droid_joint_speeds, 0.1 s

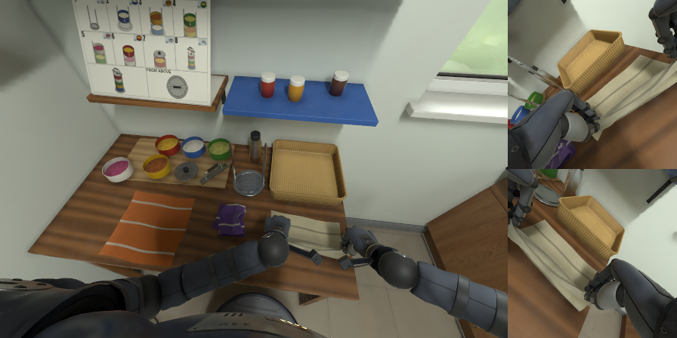R joints 14 68 -66 124 2 -50 74, 360 -257 82, -1 0 -100, 99 13 -1, 0, tips 15 39 125, 22 52 126, 4 51 126, -12 47 122, -28 49 109. L joints 10 10 -63 108 -17 -83 55, 364 -45 82, -1 0 -100, -99 15 1, 0, tips 15 -41 124, 21 -53 126, 4 -53 125, -13 -47 122, -28 -49 109. Torso joints 846. Base. Head 8 52. Camera 124 10 750, 61 9 -79, 14 -99 0

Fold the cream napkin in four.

[-0.31, -0.03, -0.03, -0.07, -0.46, 0.07, 0.27, 1.00, 0.000, 0.000, 0.000, 0.000, 0.000, 0.000, 0.000, 0.000, 0.000, 0.000, 0.000, 0.000, 0.000, 0.000, 0.000, -0.23, 0.06, -0.13, -0.08, -0.25, 0.18, 0.18, 1.00, 0.000, 0.000, 0.000, 0.000, 0.000, 0.000, 0.000, 0.000, 0.000, 0.000, 0.000, 0.000, 0.000, 0.000, 0.000, 0.000, 0.000, 0.000, 0.00, 0.00, 0.00]
